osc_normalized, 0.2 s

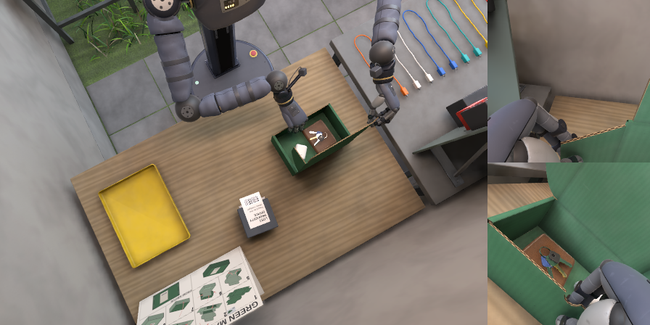R 528 30 49, 15 2 -99, 97 17 15, 0, tips 16 42 123, 18 54 125, 5 53 125, -13 51 121, -28 50 109. L 672 218 189, 35 -55 -76, -90 -41 -11, 0, tips 16 -38 124, 23 -50 125, 5 -52 125, -13 -49 122, -28 -49 109. Base. Camera 718 -302 1174, -14 7 -99, 48 88 0

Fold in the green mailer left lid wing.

[0.000, 0.000, 0.000, 0.000, 0.000, 0.000, 1.00, 0.000, 0.000, 0.000, 0.000, 0.000, 0.000, 0.000, 0.000, 0.000, 0.000, 0.000, 0.000, 0.000, 0.000, 0.000, -0.083, -0.041, 0.006, -0.115, 0.190, 0.239, 0.99, 0.000, 0.000, 0.000, 0.000, 0.000, 0.000, 0.000, 0.000, 0.000, 0.005, 0.007, -0.004, 0.000, 0.000, 0.000, 0.000, 0.000, 0.000]
